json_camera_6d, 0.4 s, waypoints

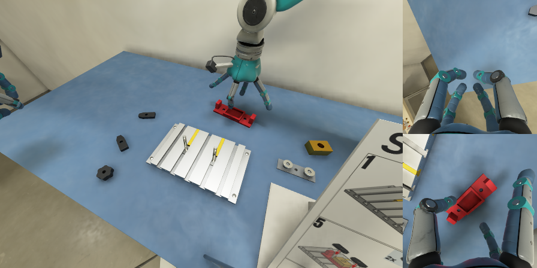R 109 -109 446, 0 62 79, 57 -65 51, 60, tips 0 -38 123, 92 0 112, 0 35 123, -95 0 109. L -407 -65 304, -16 16 97, 97 22 12, 21, tips 0 17 123, 18 0 123, 0 -17 123, -18 0 123. Base. Head -6 52. Camera 355, 0 -61 -79
{"right": {"position": [0.109, -0.109, 0.446], "rotation": [-0.822, -0.450, 0.349, 0.570, -0.646, 0.508], "gripper": 0.060, "thumb": [0.000, -0.038, 0.123], "index": [0.092, 0.000, 0.112], "middle": [0.000, 0.035, 0.123], "ring": [-0.095, 0.000, 0.109]}, "left": {"position": [-0.407, -0.065, 0.304], "rotation": [0.190, -0.963, 0.192, 0.969, 0.216, 0.122], "gripper": 0.021, "thumb": [0.000, 0.017, 0.123], "index": [0.018, 0.000, 0.123], "middle": [0.000, -0.017, 0.123], "ring": [-0.018, 0.000, 0.123]}, "base": [0.000, 0.000, 0.000], "head": [-0.103, 0.908]}

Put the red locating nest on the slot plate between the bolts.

{"right": {"position": [0.112, -0.097, 0.460], "rotation": [-0.821, -0.454, 0.345, 0.570, -0.650, 0.502], "gripper": 0.061, "thumb": [0.000, -0.038, 0.123], "index": [0.094, 0.000, 0.111], "middle": [0.000, 0.038, 0.123], "ring": [-0.097, 0.000, 0.108]}, "left": {"position": [-0.407, -0.065, 0.304], "rotation": [0.190, -0.963, 0.192, 0.969, 0.216, 0.123], "gripper": 0.021, "thumb": [0.000, 0.017, 0.123], "index": [0.017, 0.000, 0.123], "middle": [0.000, -0.018, 0.122], "ring": [-0.018, 0.000, 0.124]}, "base": [0.000, 0.000, 0.000], "head": [-0.104, 0.908]}
